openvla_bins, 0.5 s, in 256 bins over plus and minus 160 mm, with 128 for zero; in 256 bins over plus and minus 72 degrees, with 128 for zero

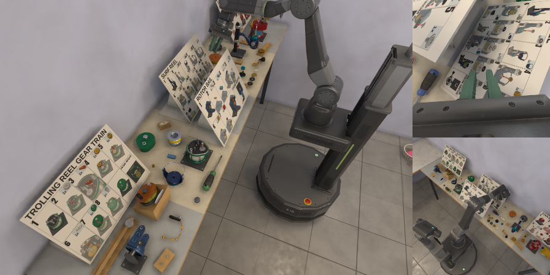R 36 -462 1387, -38 83 40, -85 -15 -51, 17. Base. Camera 1822, 0 -64 -77

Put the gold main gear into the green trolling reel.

208 72 179 115 156 167 125 128 128 128
